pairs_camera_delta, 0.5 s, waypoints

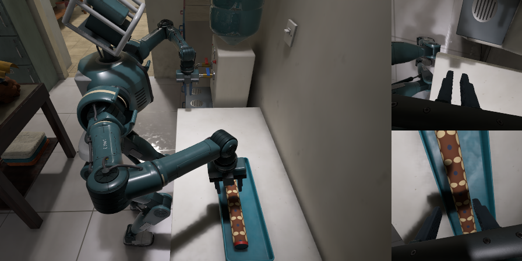R 110 190 765, 17 74 65, 99 -14 -10, 58. L -40 -197 1216, 0 75 66, 100 -2 2, 15. Base. Camera 752, 0 -76 -66

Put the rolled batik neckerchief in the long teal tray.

R: position x=-44 y=-39 z=-36 rotation rx=+0.0 ry=-0.1 rz=+0.1 | L: position x=+0 y=+0 z=+0 | base forward=+0 left=+0 turn_left=+0.0
